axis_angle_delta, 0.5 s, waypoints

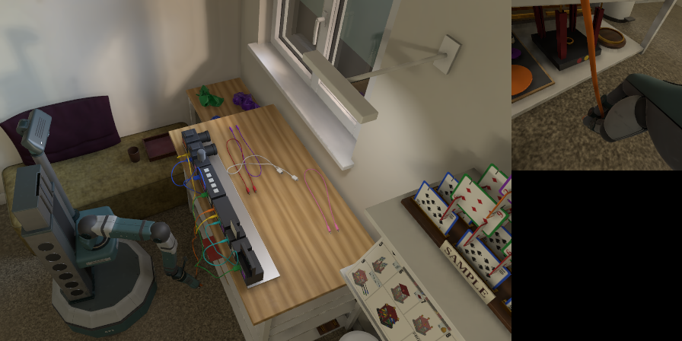R 509 -147 159, 26 35 -90, 54 -83 -17, 0, tips 14 48 121, 23 48 124, 6 52 125. Base. Camera 457 -1234 2351, 21 63 -75, 96 -28 4

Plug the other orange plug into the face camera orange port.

position: 2.6 0.8 -4.2; rotation: -0.42 -0.84 0.35 7.8; thumb: 0.4 1.6 -0.8; index: -0.3 -0.9 -0.4; middle: -0.1 -1.1 -0.7
base: 0.0 0.0 0.0
